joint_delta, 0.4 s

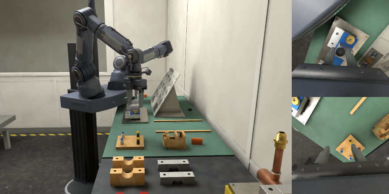R joints 10 27 1 95 -25 57 -73, 476 -312 162, 0 0 -100, 97 -22 0, 62. L joints 9 64 66 128 -74 75 -108, 268 8 102, 0 0 -100, 59 80 0, 31. Torso joints 582. Base. Camera 1017 -1212 449, -46 86 -24, 88 47 0

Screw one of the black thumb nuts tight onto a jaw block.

R500501500501500499500500 L473453454501526442995500 B500500500
